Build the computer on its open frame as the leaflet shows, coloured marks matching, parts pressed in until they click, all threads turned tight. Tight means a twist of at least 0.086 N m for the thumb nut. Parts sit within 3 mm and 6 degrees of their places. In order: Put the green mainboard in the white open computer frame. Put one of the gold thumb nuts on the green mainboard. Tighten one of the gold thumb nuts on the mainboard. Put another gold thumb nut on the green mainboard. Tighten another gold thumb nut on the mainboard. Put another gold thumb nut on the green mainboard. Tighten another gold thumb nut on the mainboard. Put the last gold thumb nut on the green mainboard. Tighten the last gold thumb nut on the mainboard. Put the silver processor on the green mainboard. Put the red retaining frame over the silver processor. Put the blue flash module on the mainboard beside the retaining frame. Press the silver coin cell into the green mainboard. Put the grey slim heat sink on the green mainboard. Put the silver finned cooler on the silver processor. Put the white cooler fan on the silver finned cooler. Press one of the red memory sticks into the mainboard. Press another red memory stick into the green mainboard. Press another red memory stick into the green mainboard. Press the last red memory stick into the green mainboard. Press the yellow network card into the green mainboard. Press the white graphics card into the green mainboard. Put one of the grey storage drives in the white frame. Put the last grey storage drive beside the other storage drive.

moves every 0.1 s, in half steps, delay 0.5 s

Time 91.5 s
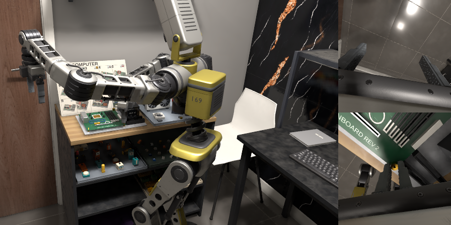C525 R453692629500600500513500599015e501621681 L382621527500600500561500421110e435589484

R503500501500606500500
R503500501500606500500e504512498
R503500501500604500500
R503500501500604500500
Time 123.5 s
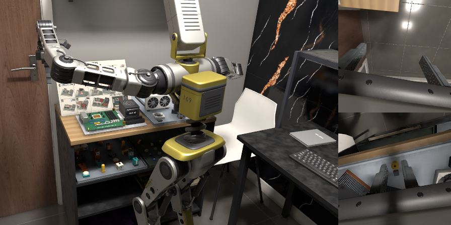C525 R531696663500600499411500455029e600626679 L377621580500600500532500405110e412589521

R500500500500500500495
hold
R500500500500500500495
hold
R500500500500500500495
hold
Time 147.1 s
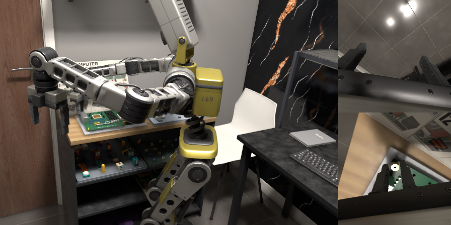C525 R390692648500600500533500594023e460625661 L415621468500600500589500455110e481589451

R500500500500500500495
hold
hold
R500500500500500500495
hold
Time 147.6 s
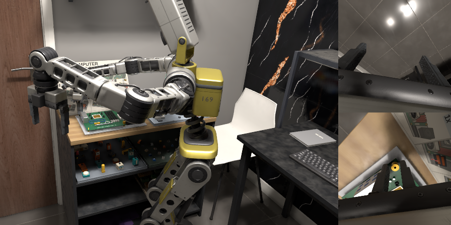C525 R390692648500600500497500600023e459624661 L415621468500600500589500455110e481590451

R501500497500500500495
hold
R501500497500500500495
R501500497500526500500
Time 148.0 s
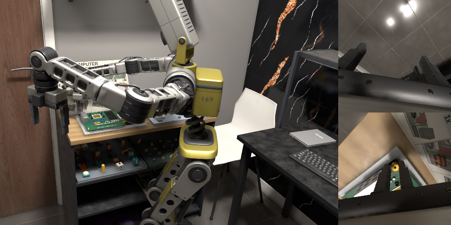C525 R390692648500600501497499600016e459624661 L415621468500600500589500455110e481590451

R501500497498568501500
R501500497498598501500
R501500497499608498500
R501500497499610498500
R501500497500610500500e500498500
R499500498500610500500
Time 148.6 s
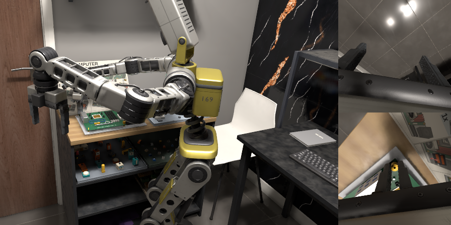C525 R390692648500600501505499600015e459624662 L415621468500600500589500455110e481590451

R499500498498610501500
R499500498498608501500
R499500498500608500500
R499500498500608500500
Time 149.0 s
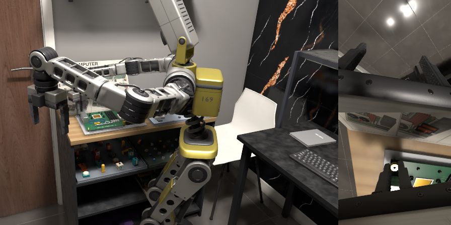C525 R390692648501600500574499568015e460626661 L415621468500600500589500455110e481590451

R499500498500608500500e500498500
R499500498498610501500
R499500498498610501500
R499500498500608500500
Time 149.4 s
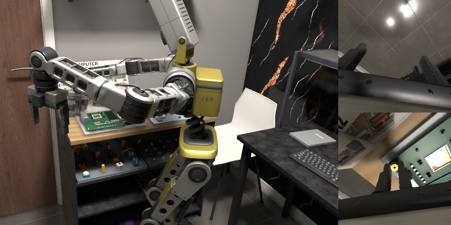C525 R390692648500600500600500491015e460626661 L415621468500600500589500455110e481589451

R499500498500608500500
R499500498498608501500e501502502
R499500498498608501500
R499500498500608500500
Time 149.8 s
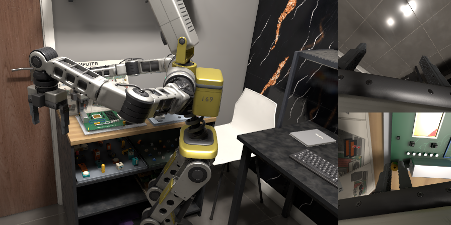C525 R390692648500600500561500420015e460626661 L415621468500600500589500455110e481589451

R499500498500608500500
R499500498498608501500
R499500498498610501500e501500502
R499500498500610500500
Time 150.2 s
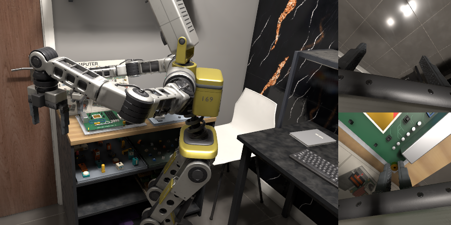C525 R390693648500600500493500400015e460628661 L415621468500600500589500455110e481590451

R499500498500608500500
R499500498500608500500
R499500498500608500500
R499500498501608502500
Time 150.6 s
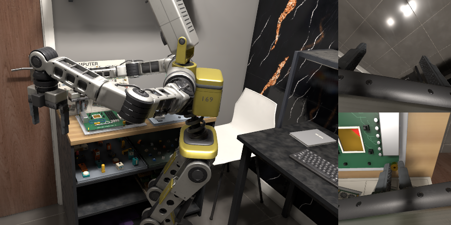C525 R390693648500600500416500446015e461629661 L415621468500600500589500455110e481590451

R499500498501608502500e503502501
R499500498498584501500
R499500498498540501500
R499500498500510500500
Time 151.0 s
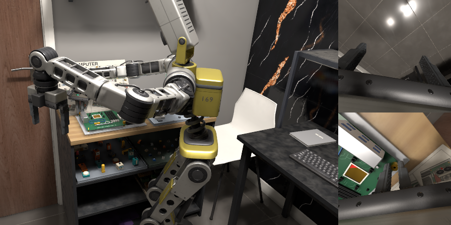C525 R390693648500600500403500526015e461630660 L415621468500600500589500455110e481590451

hold
hold
R499500498500500500510
R499500498500500500508
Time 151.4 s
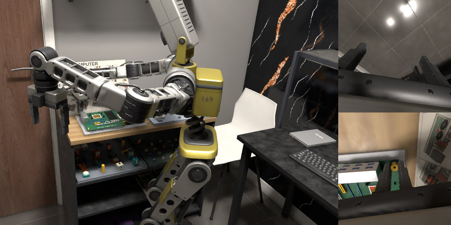C525 R390693648500600501447500585015e461631660 L415621468500600500589500455110e481590451

hold
hold
R501500502500474500500
R501500502500430500500
